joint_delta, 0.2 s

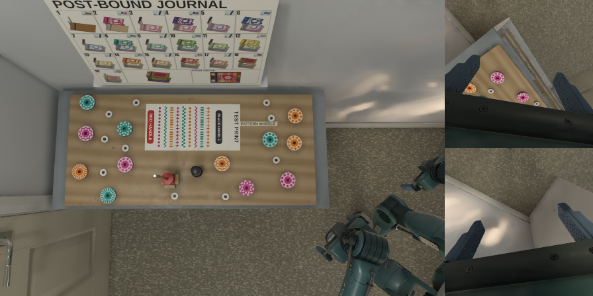R joints -6 16 -22 127 14 -115 30, 282 -169 35, 0 0 -100, 0 100 0, 110. L joints 85 54 -80 117 91 -97 62, 403 216 252, 0 0 -100, 0 100 0, 110. Torso joints 420. Base. Camera 706 367 1185, 9 -9 -99, -68 -73 1

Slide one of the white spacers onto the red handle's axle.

R501500499499500499500500 L500501500499500501499500 B486530476
